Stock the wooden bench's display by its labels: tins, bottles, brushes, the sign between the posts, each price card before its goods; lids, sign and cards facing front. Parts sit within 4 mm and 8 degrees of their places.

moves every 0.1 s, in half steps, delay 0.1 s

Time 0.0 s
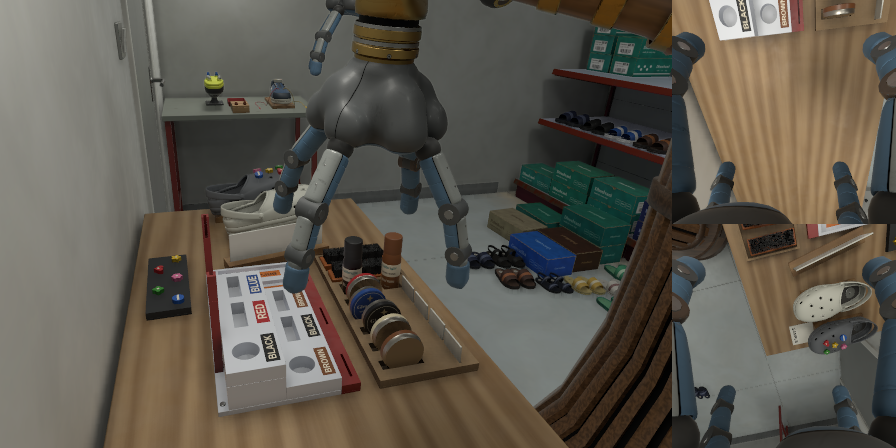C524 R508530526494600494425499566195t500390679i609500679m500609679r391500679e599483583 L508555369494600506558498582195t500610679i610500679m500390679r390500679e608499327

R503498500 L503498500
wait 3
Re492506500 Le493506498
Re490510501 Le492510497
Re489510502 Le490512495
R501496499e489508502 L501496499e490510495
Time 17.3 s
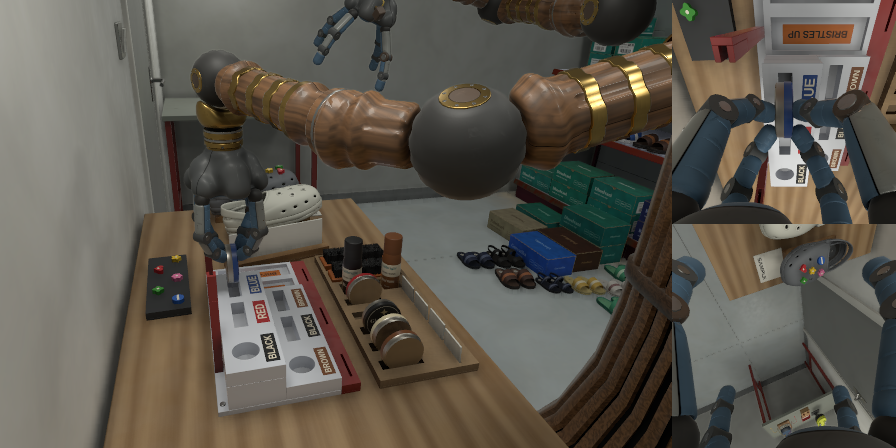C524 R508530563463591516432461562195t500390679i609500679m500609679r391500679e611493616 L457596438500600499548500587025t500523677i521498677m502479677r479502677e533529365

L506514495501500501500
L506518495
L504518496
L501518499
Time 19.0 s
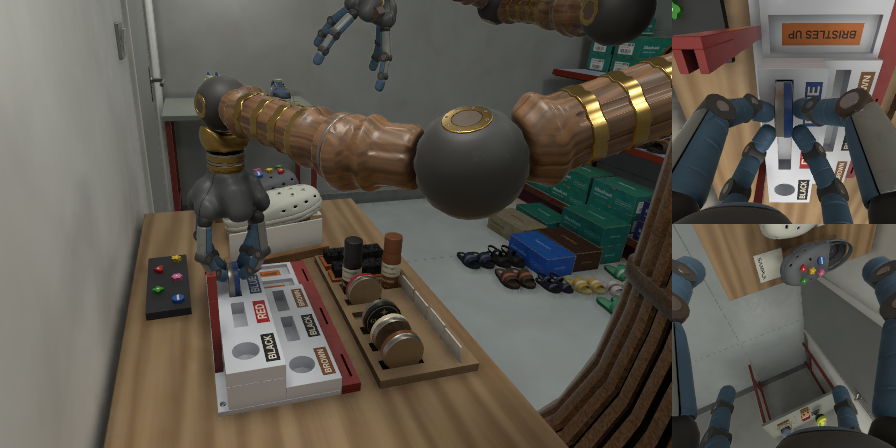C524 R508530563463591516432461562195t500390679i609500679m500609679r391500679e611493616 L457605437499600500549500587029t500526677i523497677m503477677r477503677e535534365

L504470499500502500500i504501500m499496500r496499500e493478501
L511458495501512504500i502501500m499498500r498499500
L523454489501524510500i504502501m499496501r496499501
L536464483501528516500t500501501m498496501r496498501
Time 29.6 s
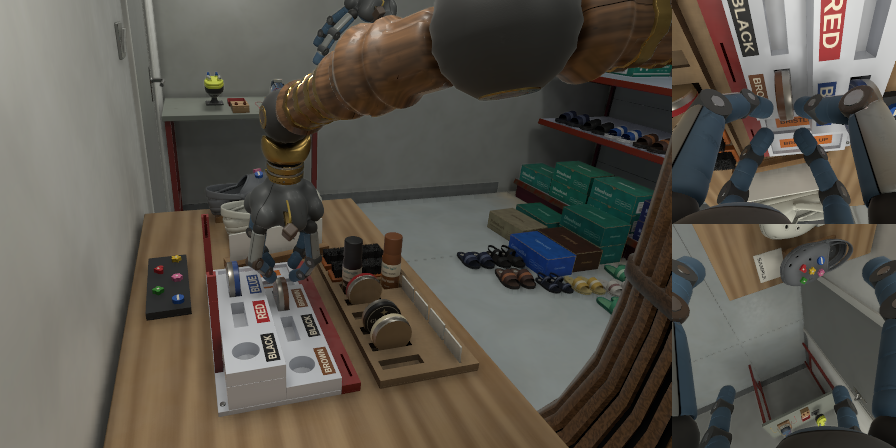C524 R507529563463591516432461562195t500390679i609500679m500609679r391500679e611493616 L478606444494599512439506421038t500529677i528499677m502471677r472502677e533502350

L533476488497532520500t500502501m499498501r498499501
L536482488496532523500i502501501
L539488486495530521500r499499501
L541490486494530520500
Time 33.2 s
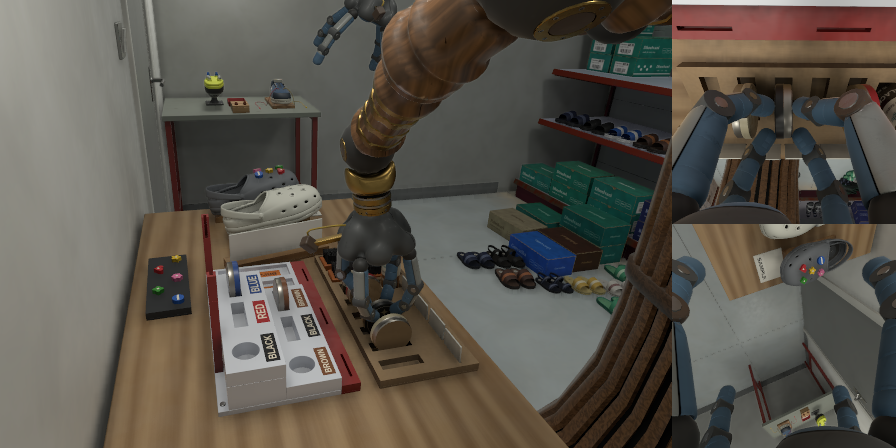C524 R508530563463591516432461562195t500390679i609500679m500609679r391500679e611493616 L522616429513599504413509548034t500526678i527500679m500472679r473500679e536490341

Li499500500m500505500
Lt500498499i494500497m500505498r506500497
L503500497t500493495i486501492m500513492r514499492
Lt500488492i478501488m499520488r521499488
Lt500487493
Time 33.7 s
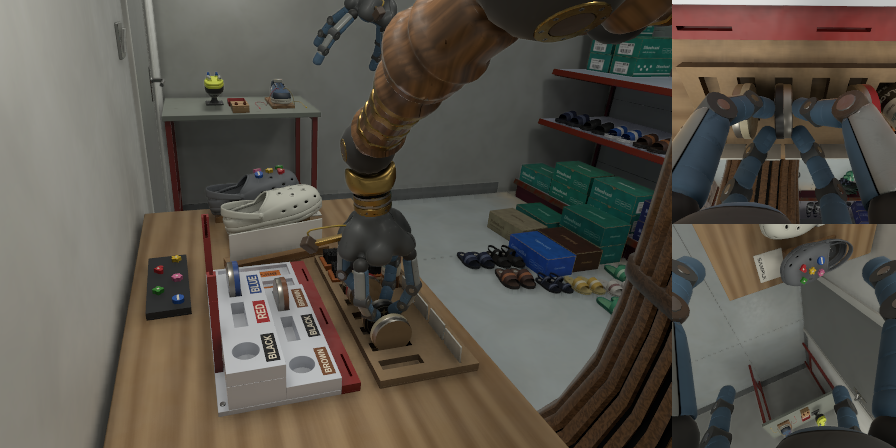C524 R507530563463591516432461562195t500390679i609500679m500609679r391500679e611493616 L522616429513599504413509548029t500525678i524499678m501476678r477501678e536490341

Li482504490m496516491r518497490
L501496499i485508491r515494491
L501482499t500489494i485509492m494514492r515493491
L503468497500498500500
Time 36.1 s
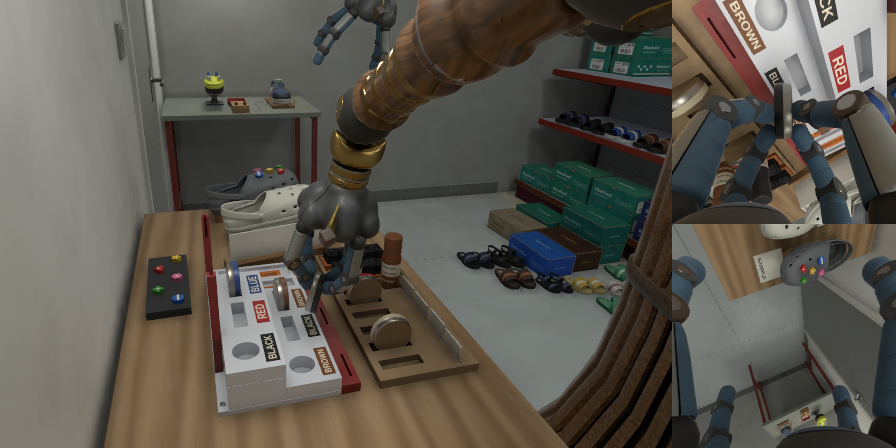C524 R508530563463591516432461562195t500390679i609500679m500609679r391500679e611493616 L494601424480597511421491439024t500522677i521497676m503479676r480503677e544489327

L468504492506470480500e490520515
L469508491506468480500
L471510492505470485500
L476514492503472492500
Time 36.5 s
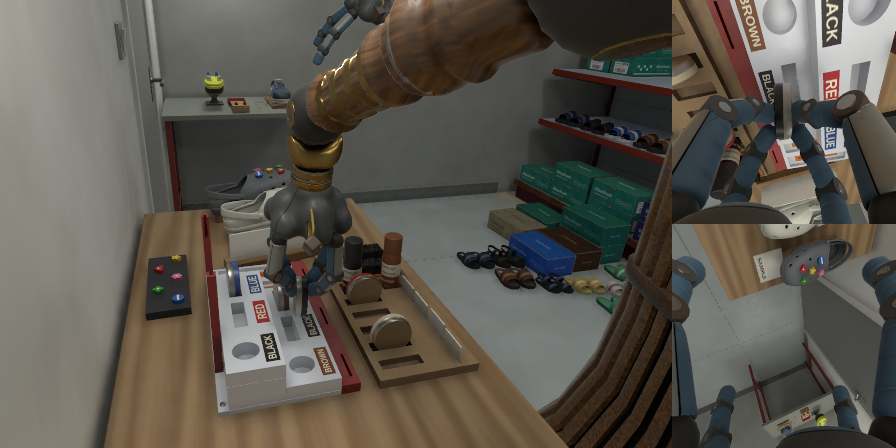C524 R507530563463591516432461562195t500390679i609500679m500609679r391500679e611493616 L487602422493599513438506421024t500522677i521496676m502479676r480503677e542493329

L487516495502480496500
L497516497501490499500
hold
L503502497
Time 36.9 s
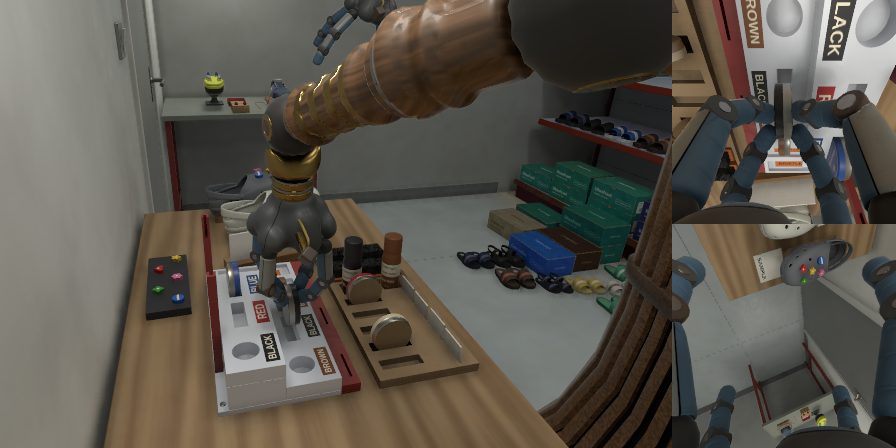C524 R507530563463591516432461562195t500390679i609500679m500609679r391500679e611493616 L484606421496599514451510413024t500522677i521496676m502479676r480503677e541498331

hold
hold
L501504499499502501500
L499512499499504501500e494504511
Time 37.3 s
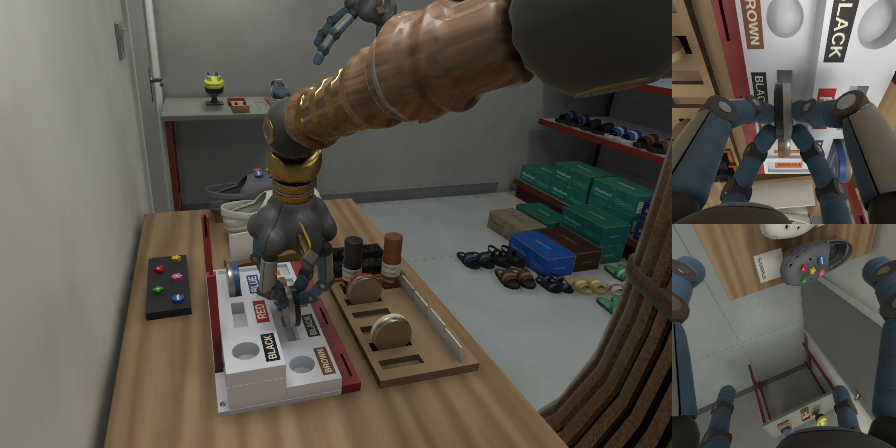C524 R508530563463591516432461562195t500390679i609500679m500609679r391500679e611493616 L484607421496599514451510413024t500522677i521496676m502479676r480503677e541498331

L500516500
L500518500
L501520499t501488493
L503520497t501488493
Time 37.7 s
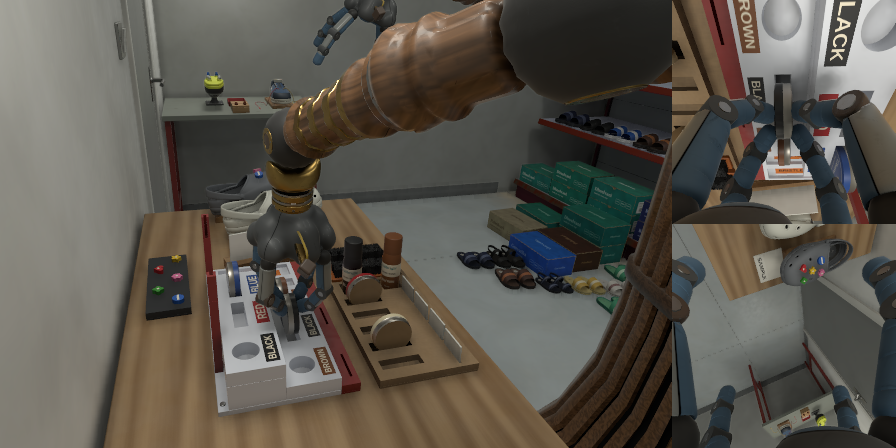C524 R507530563463591516432461562195t500390679i609500679m500609679r391500679e611493616 L483611422496599513450509414024t500522677i521496676m502479676r480503677e540499332

L503516497t501488493
L501512499t501488493
Lt501488493
Lt501488493m486514492
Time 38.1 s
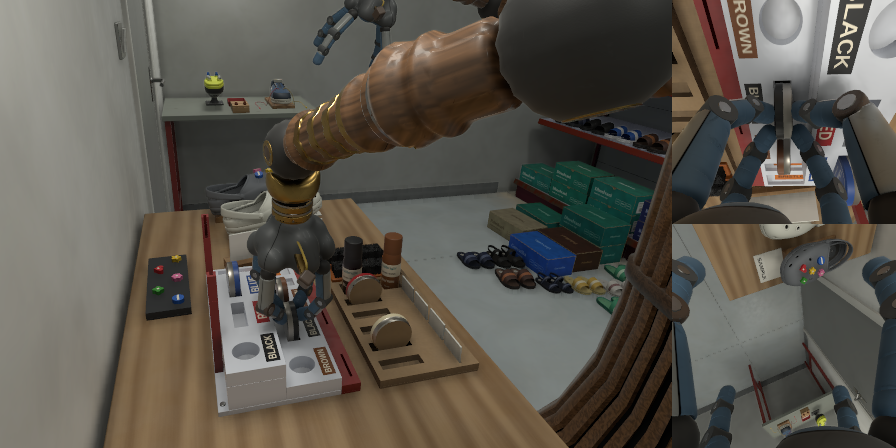C524 R508530563463591516432461562195t500390679i609500679m500609679r391500679e611493616 L483614422496599513450509414024t500522677i521496676m502479676r480503677e540502332

L503498497t501488493
Lt501488493
Lt501488493
Lt501488493
L501500499t501494497i492504496m496508496r508496496
L501502499t500500501i499500500m500501500r501500500
L503504500t500501500i501500500m500499500r499500500
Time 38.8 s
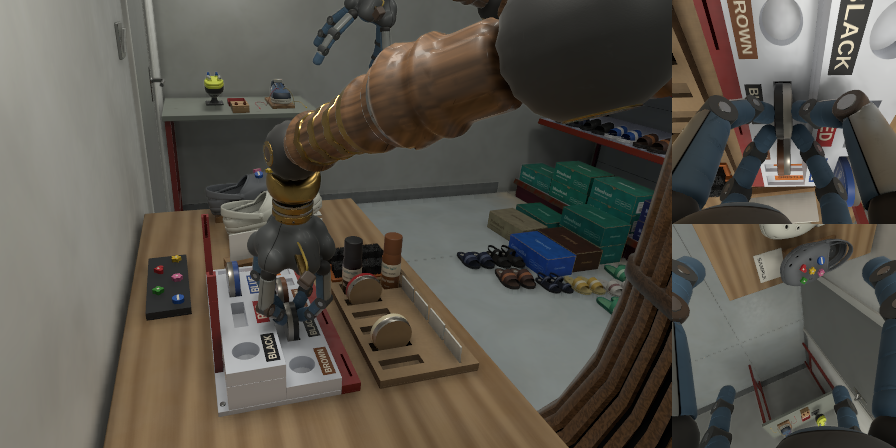C524 R507530563463591516432461562195t500390679i609500679m500609679r391500679e611493616 L483615421496599513450509414024t500522677i521496676m503479676r480503677e540503332

L504502499t500502500i502501500m499498500r498499500
Lt500502499i502502499m498498499r497499500
Lt500503500i503502500m498497500r496499500
L501492499t500504500i503502500m498497500r495499501
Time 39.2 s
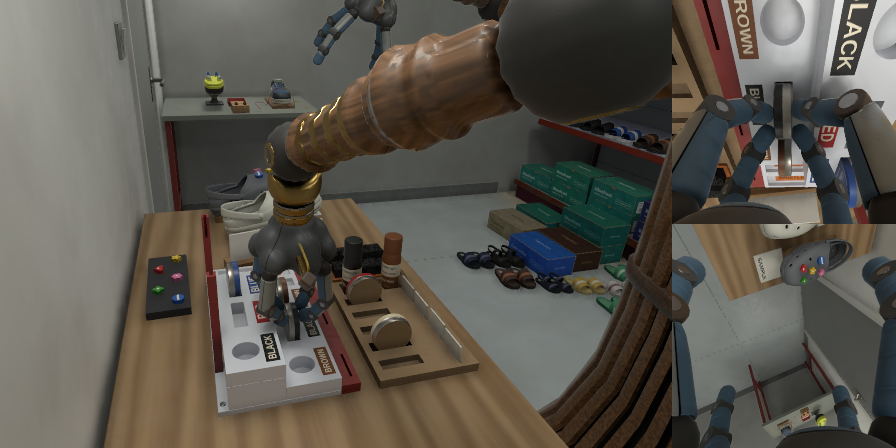C524 R508530563463591516432461562195t500390679i609500679m500609679r391500679e611493616 L484615422496599513450509414028t500524677i523495677m504477677r478504677e540503332

L501478499t500504500i503501500m499497500r495499501e499484501
L501464499500494500500t500503500i501501500
L504452499500482494500t500501501i503501501m499498501r496499501
L504444499499474490500t500502502i504502502m499497502r496498501
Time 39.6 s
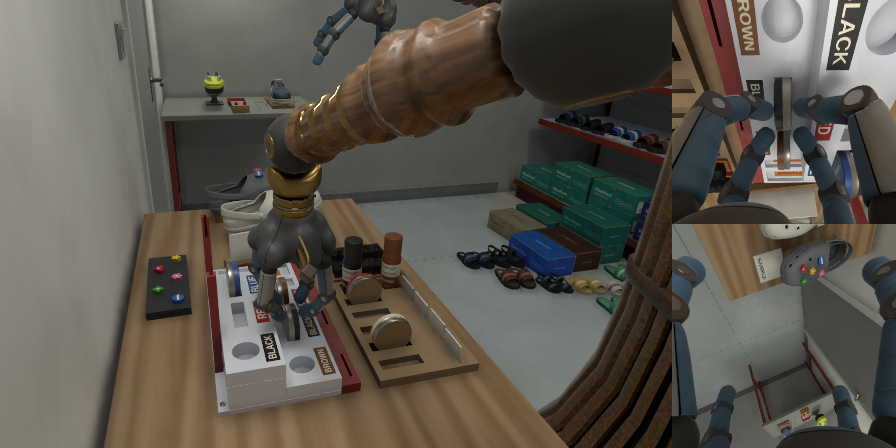C524 R507530563463591516432461562195t500390679i609500679m500609679r391500679e611493616 L484611422495599513451509413035t500528676i526497677m502474676r474503677e540500332

Re492500497 L503442500500468489500i504502502m498497502e496470507
L503442503500466489500t500502501i503502501m499497501r497498501
L503440503498466489500
L507442504498466489500
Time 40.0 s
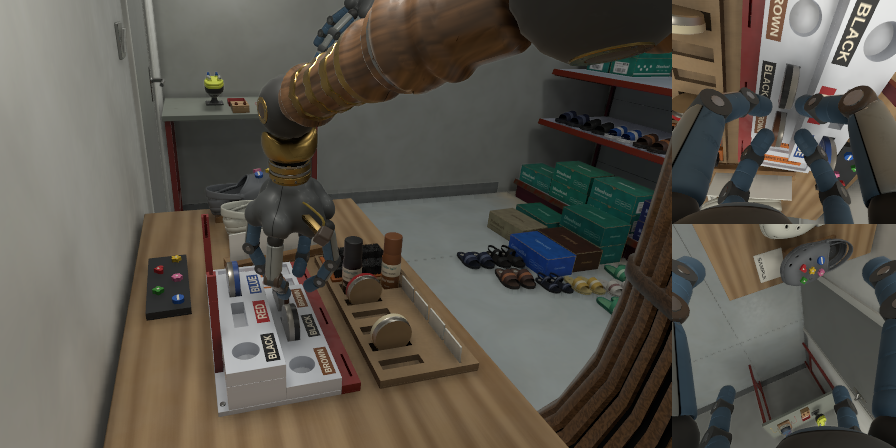C524 R507530563463591516432461562195t500390679i609500679m500609679r391500679e611493616 L484598422500599512474512404040t500530678i530499678m500471678r470501678e540492332

L510444507498466489500i501501500e497470511
L517448512498468489500e495468515
L523454519498468489500e494476517
L529472525498468489500e491482522
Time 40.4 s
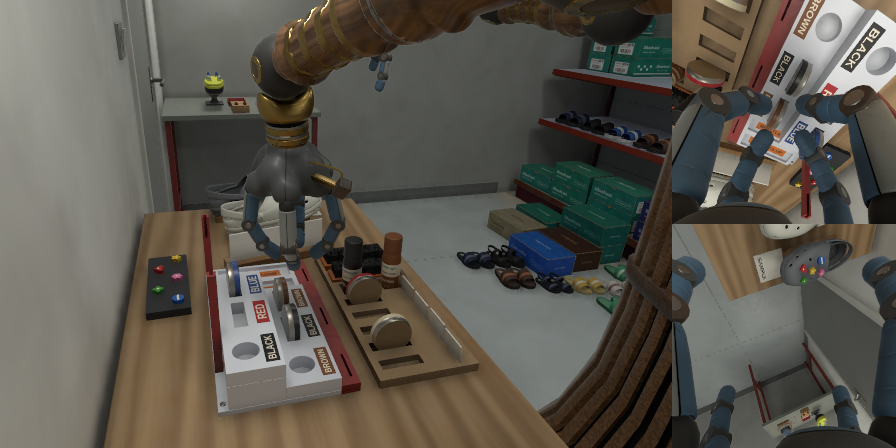C524 R507530563463591516432461562195t500390679i609500679m500609679r391500679e611493616 L486586424505599511501511401042t500531679i531500678m500469678r469500679e540485334

L533496529496468490500
L536514532496468490500
L537524534496468490500
L536530532496466490500
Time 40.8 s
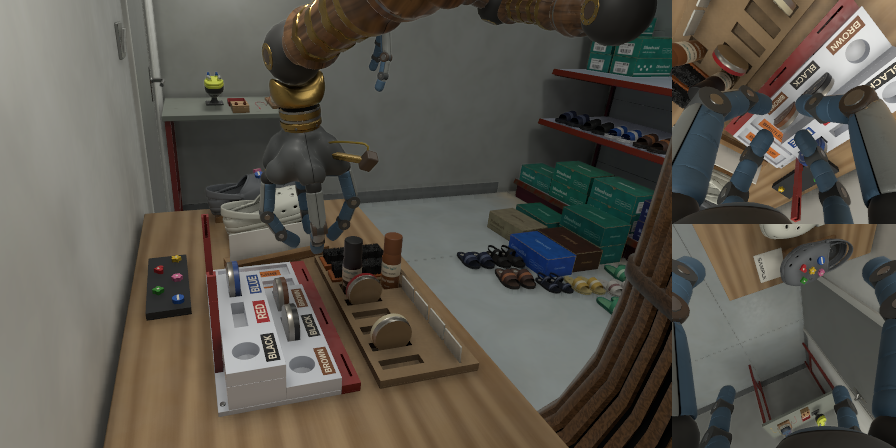C524 R508530563463591516432461562195t500390679i609500679m500609679r391500679e611493616 L493584431510599510526507404042t500531679i531500678m500469678r469500679e538482338

L536532532495466489500e485514531
L534530531493466490500
L536528532493468490500
L536530532493468490500
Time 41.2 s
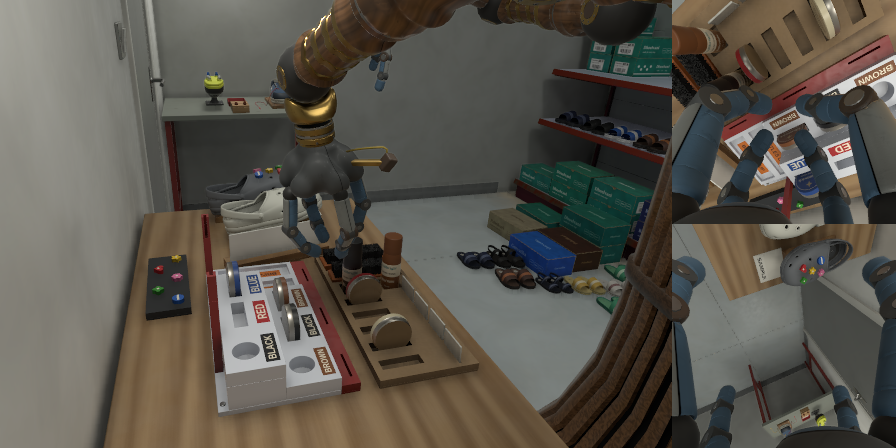C524 R507530563463591516432461562195t500390679i609500679m500609679r391500679e611493616 L501591438516598509551500414042t500531679i531500678m500469678r469500679e535485345

L534530531493466490500
L534532531493466490500e488514534
L534532531492468491500
L532532528492470491500
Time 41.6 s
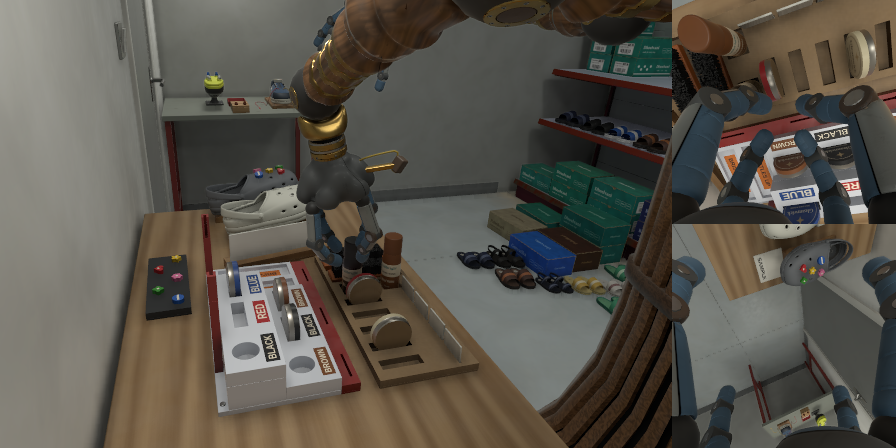C524 R507530563463591516432461562195t500390679i609500679m500609679r391500679e611493616 L508599446521597508571490430042t500531679i531500678m500469678r469500679e532488352

L526534522493472493500
L519528515495478494500
L511520506496486496500
L506510500499492499500
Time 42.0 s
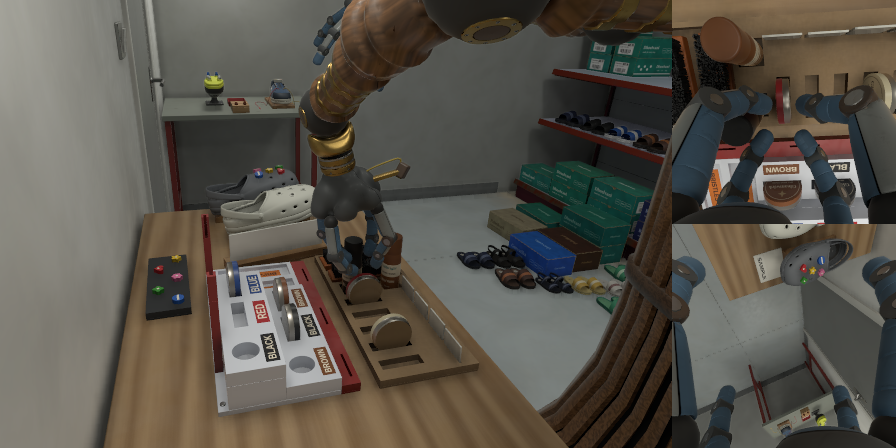C524 R507530563463591516432461562195t500390679i609500679m500609679r391500679e611493616 L514606451526596507583482447042t500531679i531500678m500469678r469500679e530492358

hold
hold
L501498499
hold
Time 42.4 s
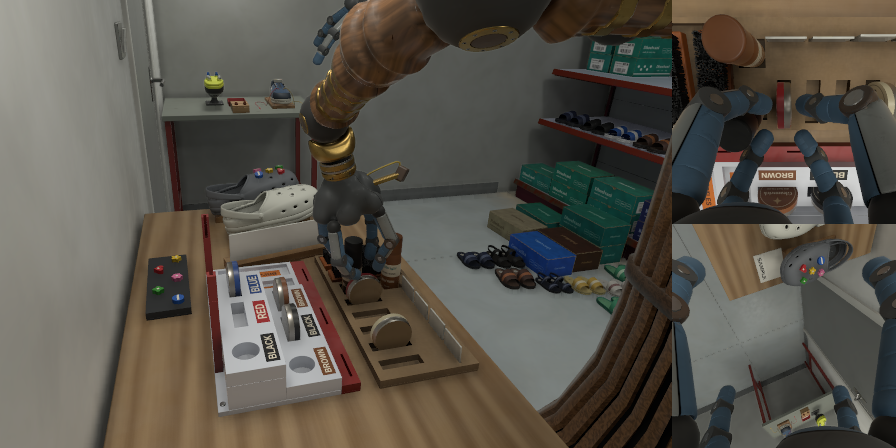C524 R508530563463591516432461562195t500390679i609500679m500609679r391500679e611493616 L514607452526596507585481451042t500531679i531500678m500469678r469500679e530493358

L501504499
L501512499499498499500
L501520499e497514511
L503528497e495518513
L503530497e497520511
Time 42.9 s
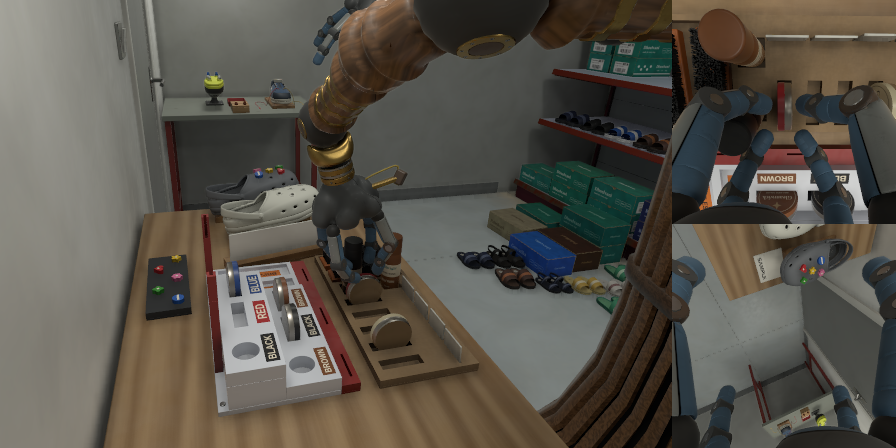C524 R507530563463591516432461562195t500390679i609500679m500609679r391500679e611493616 L514610452527596507585480451042t500531679i531500678m500469678r469500679e530495359

L503530497
L501520499t500496500i496500500m500504500r504500500
L501512499
Lt500496500i496500500r505500500
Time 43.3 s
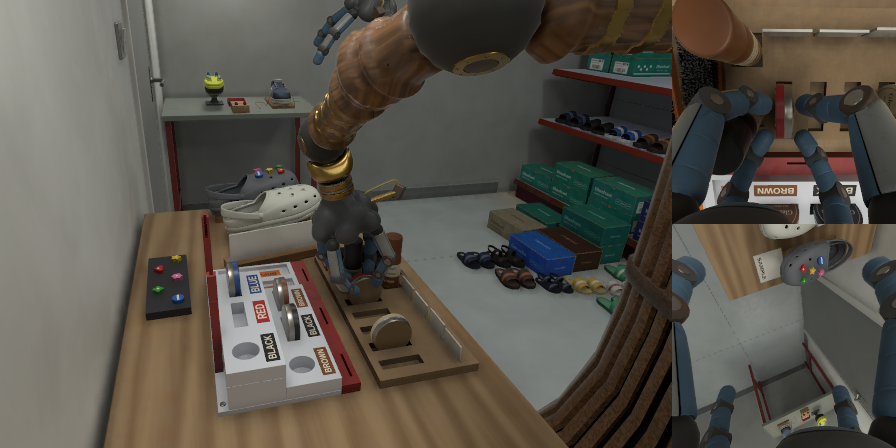C524 R507530563463591516432461562195t500390679i609500679m500609679r391500679e611493616 L514617452527596507585480452041t500530679i531500678m500470678r469500679e529499361

Lt500496500i496500500m500504500r505500500
Lt500496500i496500500m500504500r505500500
Lt500498500i499500500
Lt500497499i495500498m499504498r505500498
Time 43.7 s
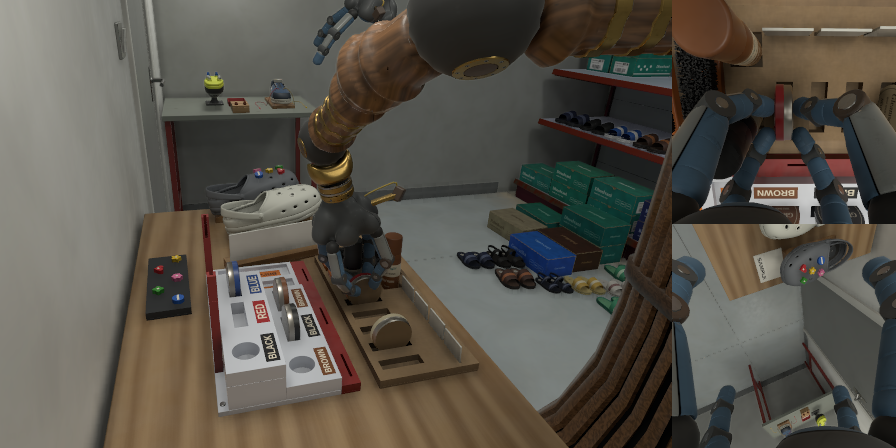C524 R508530563463591516432461562195t500390679i609500679m500609679r391500679e611493616 L514617452527596507585480451032t500525679i527500679m501474679r474500679e529499361

Lt500492495i487500493m499512493r512500493
Lt500487492i479500488m499519489r520499488
Lt500486492i480501488m499519489r520498488
Lt500488494i482504490m497517491r517496491
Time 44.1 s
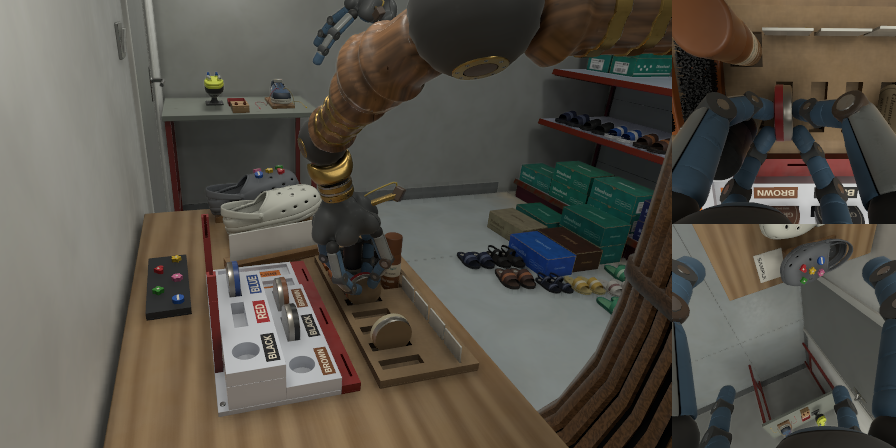C524 R507530563463591516432461562195t500390679i609500679m500609679r391500679e611493616 L514617452527596507585480451025t500523677i523498677m502477677r478502677e529499361

Li483506492
L501492499i483507492r515495492
L501476499r515494492
L500458497500506500500
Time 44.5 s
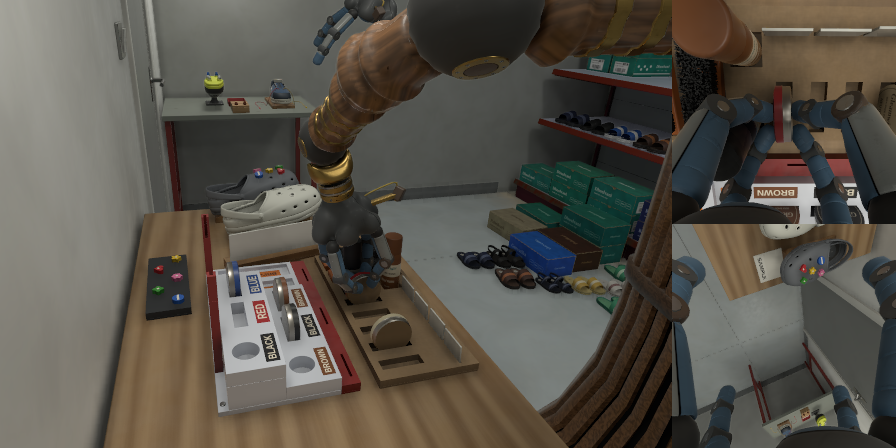C524 R507530563463591516432461562195t500390679i609500679m500609679r391500679e611493616 L514617452527596507585480451024t500522677i522497677m503478676r480503676e529499361

L499444496501520504500i483508491m495515492r515493492e500464503
L490438490503532506500e500460503
L481438485501536504500i483509490r515492492e500468506
L471442481501536504500
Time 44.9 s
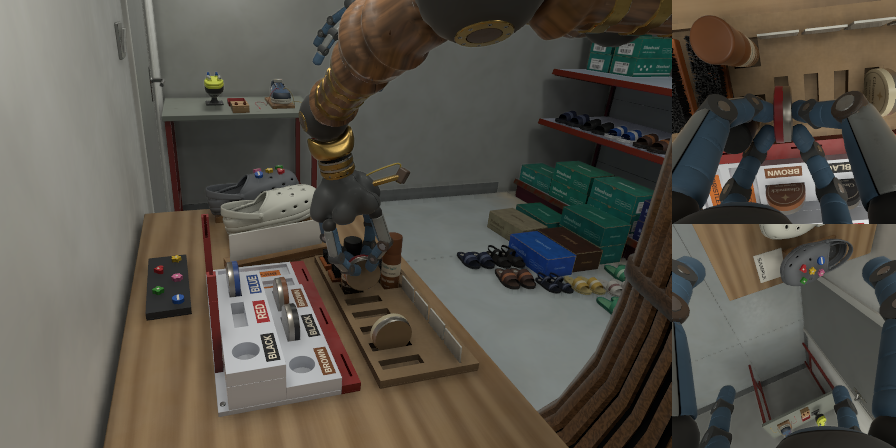C524 R507530563463591516432461562195t500390679i609500679m500609679r391500679e611493616 L513606451525597504578483440024t500522677i522497677m503478676r479503676e530491360

L465450475500538506500i483510490m494515492
L459454470500538506500
L456462470500538503500i483511490m493515492r515491491e500486506
L452464469500536503500e498488510
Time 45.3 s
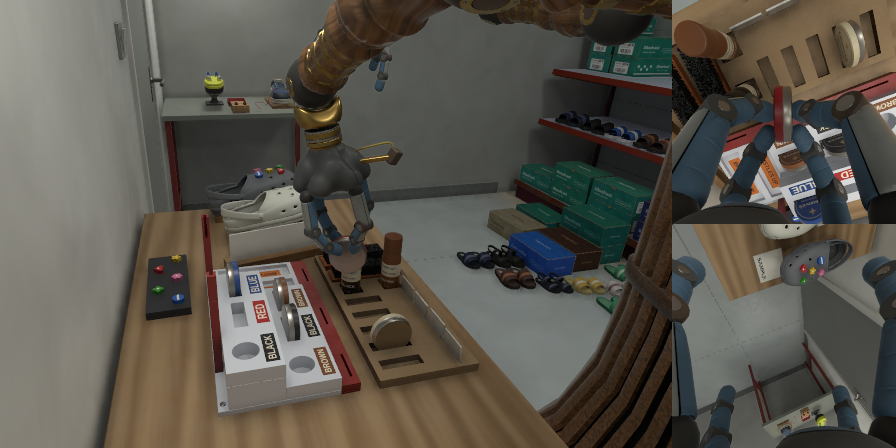C524 R507530563463591516432461562195t500390679i609500679m500609679r391500679e611493616 L505594445521598498558485420024t500522677i522497677m503478676r479502677e530486358

L450468467500536503500i483512490r515490491e498490510
L450474464497538503500
L449476463497538503500
L447480464499538501500t501488493i483513490m492515492r515489492
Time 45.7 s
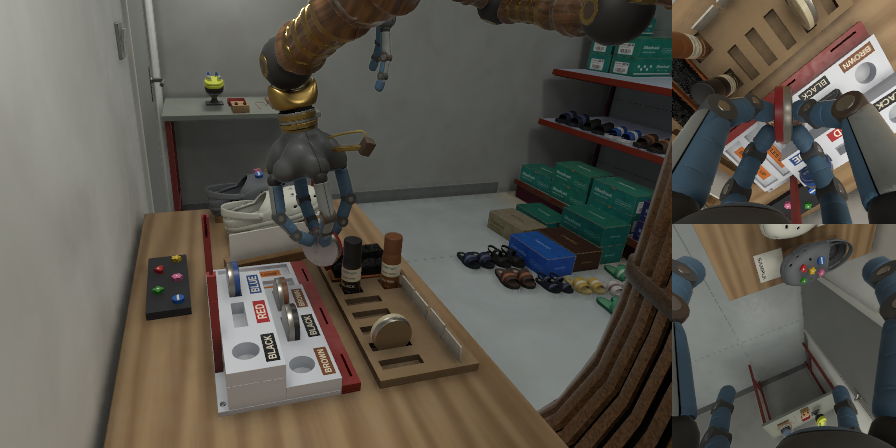C524 R507530563463591516432461562195t500390679i609500679m500609679r391500679e611493616 L493588438518598492533486407024t500522677i522498677m503478676r479502676e531483359

L446482463499538501500e495502515
L446486463497538500500e497500517
L446488463497536500500e495504518
L447496461497536500500
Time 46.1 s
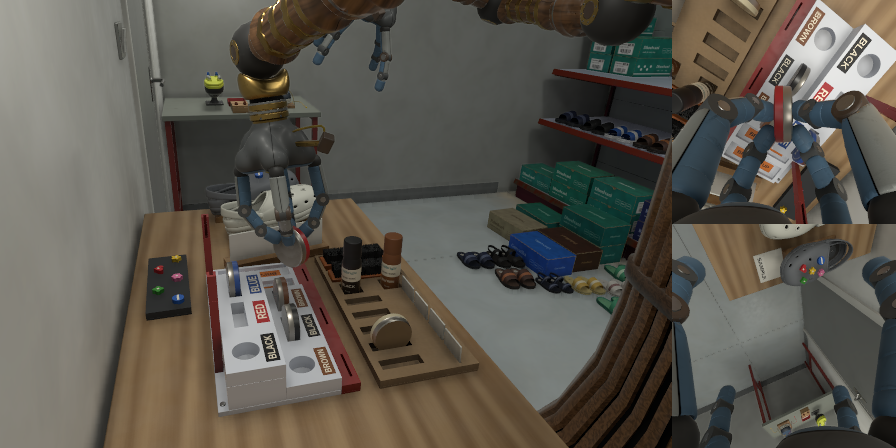C524 R507530563463591516432461562195t500390679i609500679m500609679r391500679e611493616 L481584430515598486504485401024t500522677i522498677m503478676r479502677e530483360

L446502463496538501500t501488493m491515492r515488491
L450514464496538498500
L454530469496538498500
L465542475496536498500e492530529
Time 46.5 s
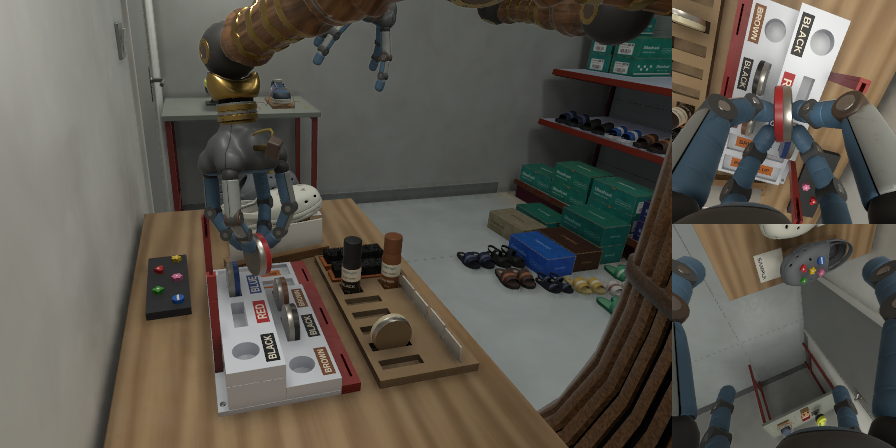C524 R508530563463591516432461562195t500390679i609500679m500609679r391500679e611493616 L468585422512597480476483404024t500522677i522498677m503478676r479502677e529486363

L479548484496532498500t501488494i483514490m490515492r515487492e492532529
L492544494497526500500e494532522
L500536497499514501500e497526514
L503518497499506501500e497514514
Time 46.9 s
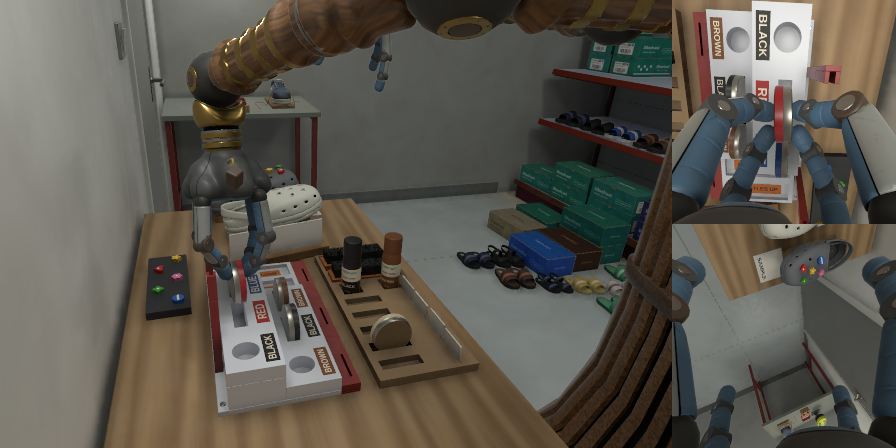C524 R507530563463591516432461562195t500390679i609500679m500609679r391500679e611493616 L462595419509596475453482414024t500522677i522498677m503478676r479502677e528492367

L503506497t501488493m489516492r515487491
hold
hold
Lt501488493m488516491
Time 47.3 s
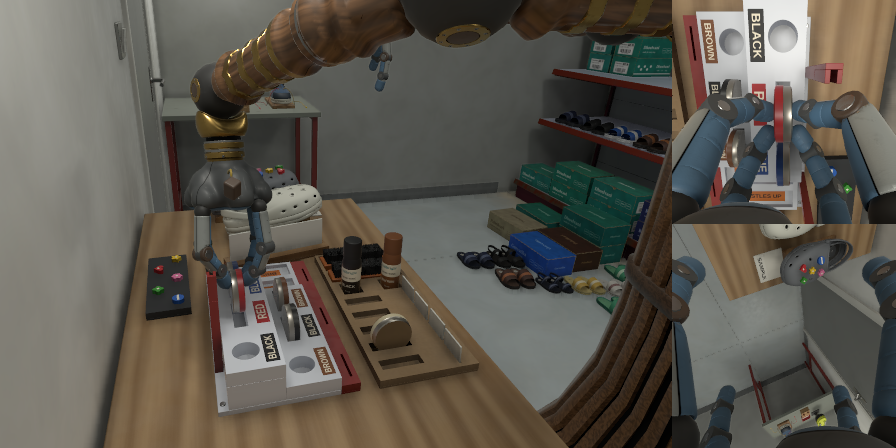C524 R508530563463591516432461562195t500390679i609500679m500609679r391500679e611493616 L462597418508596474451481415024t500522677i522498677m502478677r479501677e528493368

L503500497
L504506496
L504514496501502501500
L503518497
L503520497500500500500
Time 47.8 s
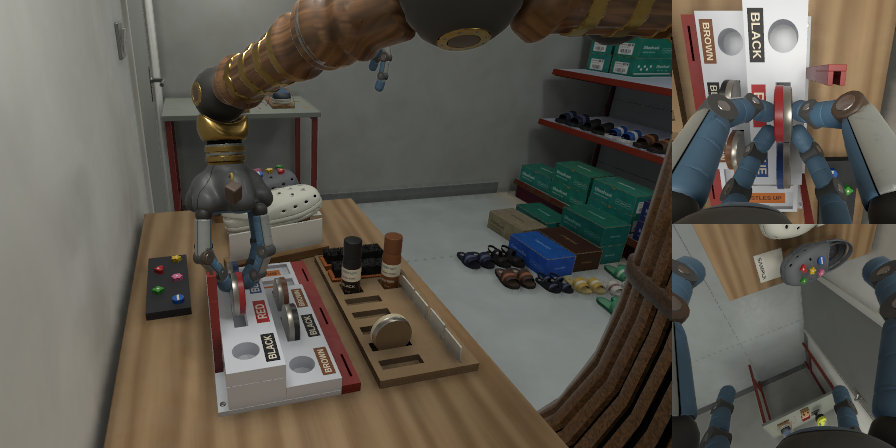C524 R508530563463591516432461562195t500390679i609500679m500609679r391500679e611493616 L462599418507596474450481415024t500522677i522498677m502478677r479502677e528494367

L503520497
L501516499t501488493m487516491r516487491
L501512499
L504508499
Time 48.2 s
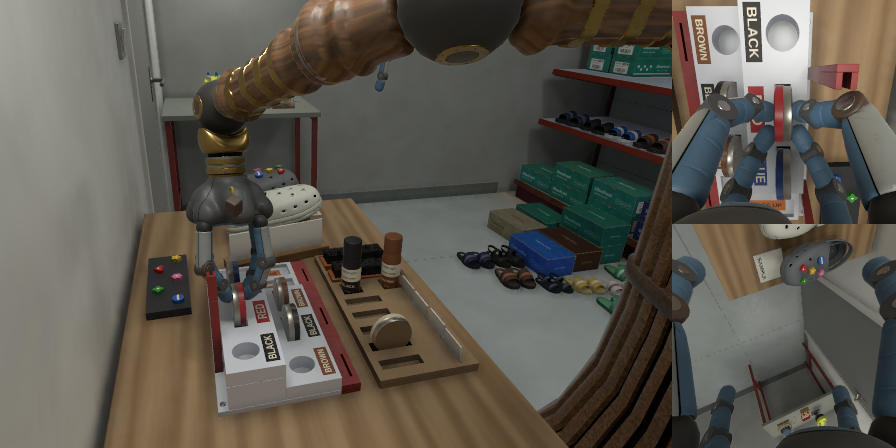C524 R507530563463591516432461562195t500390679i609500679m500609679r391500679e611493616 L462604418508596474450481415024t500522677i522498677m502478677r479502677e528497368

hold
L501500499
Lt501488493r516487490
Lt501488493
